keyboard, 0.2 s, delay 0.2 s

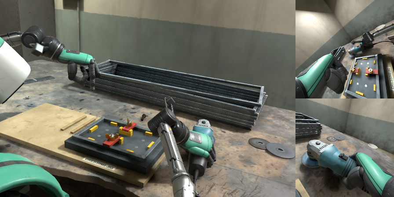R 197 474 771, 16 89 42, 99 -14 -9, 19, tips 17 30 121, 20 70 123, 4 58 121, -12 64 120, -28 69 109. L -158 286 833, 34 94 5, -92 34 -18, 0, tips 21 -44 80, 17 -48 125, 6 -44 74, -10 -40 66, -23 -38 60. Base. Camera 500, 2 35 94, 100 -7 0

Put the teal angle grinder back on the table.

R> f5 x15
